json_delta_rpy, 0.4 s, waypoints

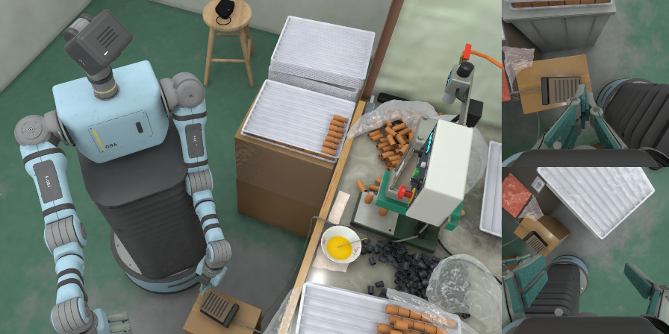R 553 -212 873, 0 0 -100, 0 -100 0, 120. L 452 73 619, 7 -32 -95, -81 -58 14, 0. Camera 896 56 2005, -50 21 -84, 39 92 0

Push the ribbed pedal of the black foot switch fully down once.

{"right": {"position": {"x": -0.2, "y": 0.2, "z": -39.4}}, "left": {"position": {"x": -0.1, "y": -0.2, "z": -39.6}}}
